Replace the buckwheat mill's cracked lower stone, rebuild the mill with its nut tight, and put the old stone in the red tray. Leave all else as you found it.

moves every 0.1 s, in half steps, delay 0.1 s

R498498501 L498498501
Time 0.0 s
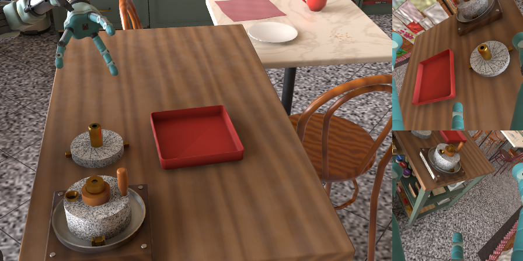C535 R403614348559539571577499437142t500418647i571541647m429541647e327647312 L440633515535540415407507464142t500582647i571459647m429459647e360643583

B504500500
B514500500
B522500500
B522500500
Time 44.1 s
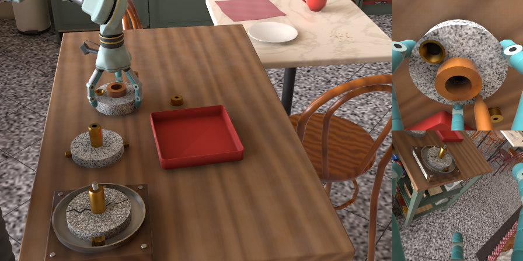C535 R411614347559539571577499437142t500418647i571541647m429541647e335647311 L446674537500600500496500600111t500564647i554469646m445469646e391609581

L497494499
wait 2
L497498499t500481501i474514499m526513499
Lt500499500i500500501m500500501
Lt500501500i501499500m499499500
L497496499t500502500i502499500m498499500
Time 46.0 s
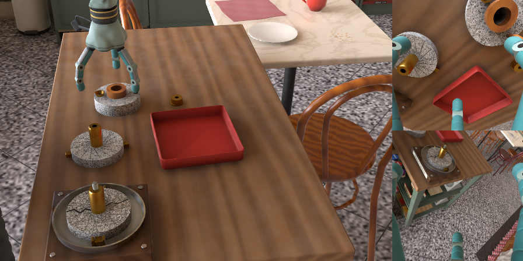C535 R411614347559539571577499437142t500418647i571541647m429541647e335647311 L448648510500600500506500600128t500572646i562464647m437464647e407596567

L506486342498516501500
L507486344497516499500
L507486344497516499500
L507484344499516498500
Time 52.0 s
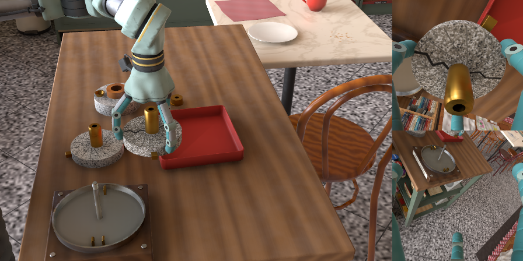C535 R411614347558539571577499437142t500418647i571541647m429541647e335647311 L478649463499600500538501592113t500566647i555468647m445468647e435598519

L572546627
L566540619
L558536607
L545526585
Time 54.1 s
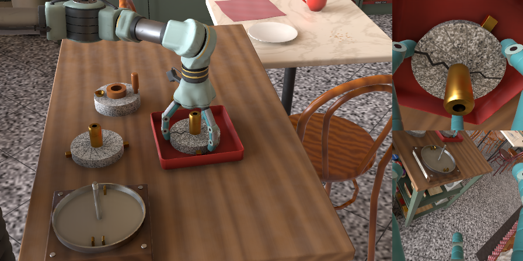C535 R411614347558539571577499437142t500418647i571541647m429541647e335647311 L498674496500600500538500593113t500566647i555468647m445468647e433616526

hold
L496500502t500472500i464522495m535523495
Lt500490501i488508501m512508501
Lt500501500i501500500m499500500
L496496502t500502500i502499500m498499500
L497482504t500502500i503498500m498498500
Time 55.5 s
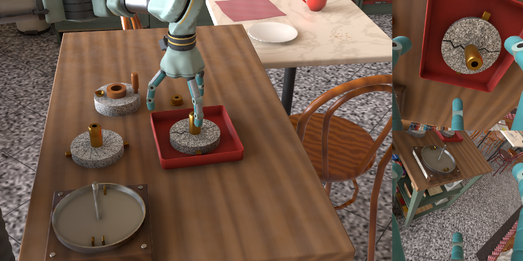C535 R411614347558539571577499437142t500418647i571541647m429541647e335647311 L489653494501600500557500582128t500572647i562464647m438464647e431605534

L360500476501596502500
L359502474499598503500
L362502475499596503500
L369502476499592503500
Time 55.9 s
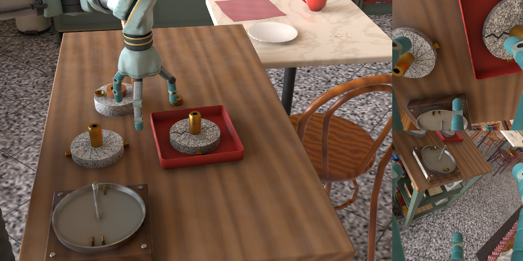C535 R411614347558539571577499437142t500418647i571541647m429541647e335647311 L466652490501600500592499540128t500572647i562464647m438464647e425607546

L381502479499582503500
L404500484499566503500
L430500489501548502500
L459500493501528502500
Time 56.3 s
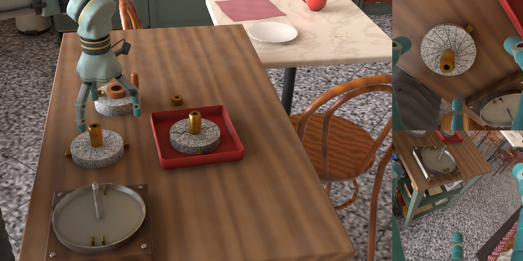C535 R411614347558539571577499437142t500418647i571541647m429541647e335647311 L446653486501600500600499492128t500572647i562464647m438464647e422609551

L481500498501514502500
hold
L496498502
hold
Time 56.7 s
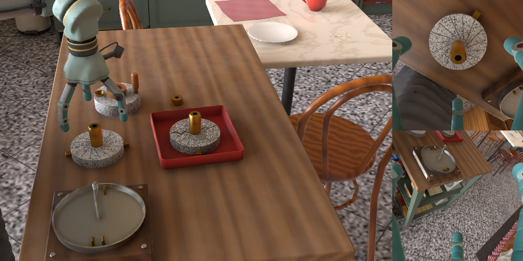C535 R411614347559539571577499437142t500418647i571541647m429541647e335647311 L441653485500600501598500479128t500572647i562464647m438464647e422609551

hold
hold
L500516500t500503500i503498500m497498500
L503534501e500544496
L503560501e498560496
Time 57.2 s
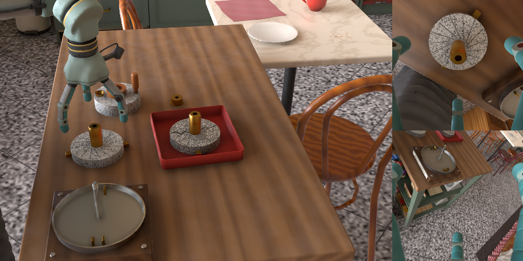C535 R411614347559539571577499437142t500418647i571541647m429541647e335647311 L441654485500600500598500479131t500574647i564463647m436463647e422610551

L501576502e493574499
L499584503e489576501
L496580502e488568499
L496566502
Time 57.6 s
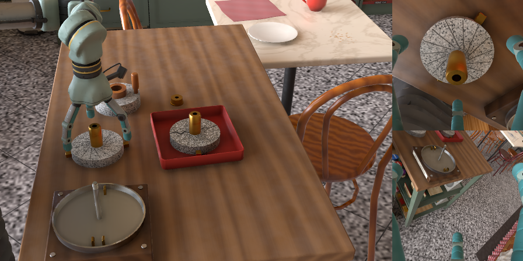C535 R411614347558539571577499437142t500418647i571541647m429541647e335647311 L442667485499600500598501479135t500575647i565462647m435462647e421621550

L496548502
L499526503
L499512503
hold
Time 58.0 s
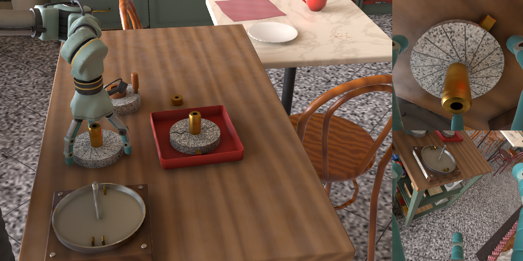C535 R411614347559539571577499437142t500418647i571541647m429541647e335647311 L441675485500600500598500479135t500575647i565462647m435462647e420628550

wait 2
Lt500494500i497502500m503502500
Lt500493500i496502500
Lt500495500m503502500
Li497502500m503502500
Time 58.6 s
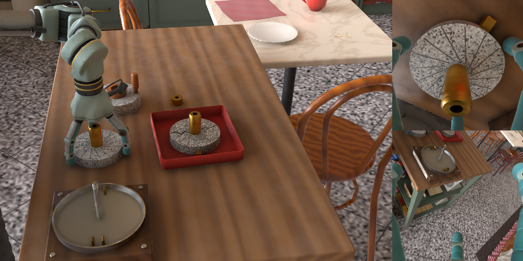C535 R411614347559539571577499437142t500418647i571541647m429541647e335647311 L441676485500600500598500479125t500569647i562464647m438464647e420629550

Li497502500m503502500
Lt500499500i497502500m503502500
Lt500498500i497502500m503502500
Lt500497500i497502500m503502500
Lt500497500i501499500m503502500
Lt500501500i499500500m500499500
Lt500488501i481511501m518510501
L498494501t500472500i463521497m536520497
L498478501t500462496i451528490m548528490
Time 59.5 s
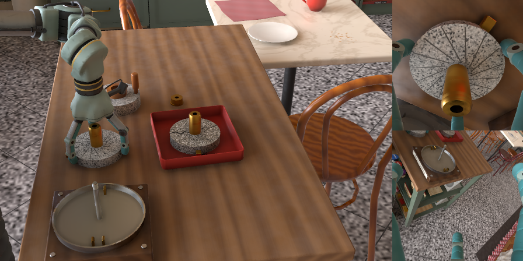C535 R411614347559539571577499437142t500418647i571541647m429541647e335647311 L441676485500600500598500479115t500565647i557467647m444468647e420629550

L498454501i452528490
L501416497499498498500t500463496m547526490
L501384488499492498500
L506362457500472500500
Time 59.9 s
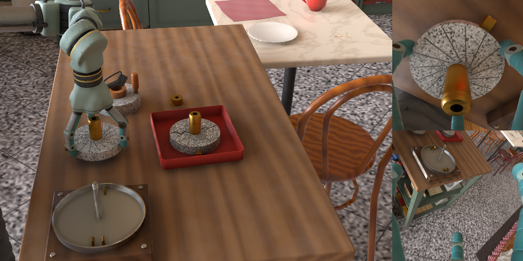C535 R411614347558539571577499437142t500418647i571541647m429541647e335647311 L442668485500600500598500480113t500564647i556467647m445468647e421624550

L510364424500452500500
L519388387500428500500e555392392
L523420363500414500500e551410371
L525444348498404501500
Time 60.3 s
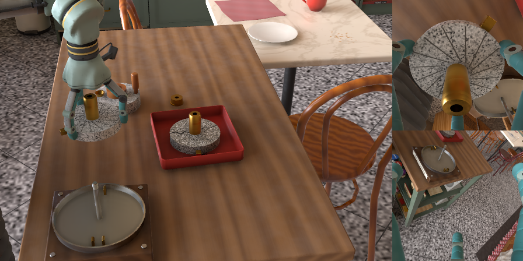C535 R411614347559539571577499437142t500418647i571541647m429541647e335647311 L444648471500600500600500510113t500564647i556467647m445468647e428604541

L528454345500400500500
L528456345499398498500
L527458347499400498500
L524464355498406496500
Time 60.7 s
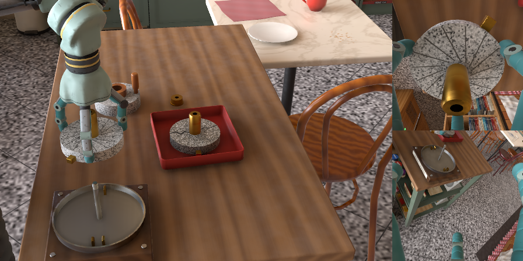C535 R411614347558539571577499437142t500418647i571541647m429541647e335647311 L449641444499600501577500563113t500564647i556467647m445468647e434591516

L523474372499416498500
L514498409499440498500
L509518449497464499500
L503522483497484499500
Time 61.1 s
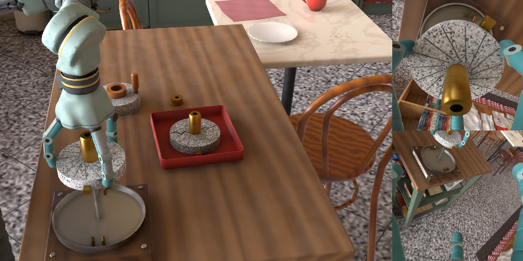C535 R411614346559539571577499437142t500418647i571541647m429541647e335647311 L453639423499600501542499591113t500564647i556467647m445468647e433582492

hold
hold
L496492502499500498500
L496492500
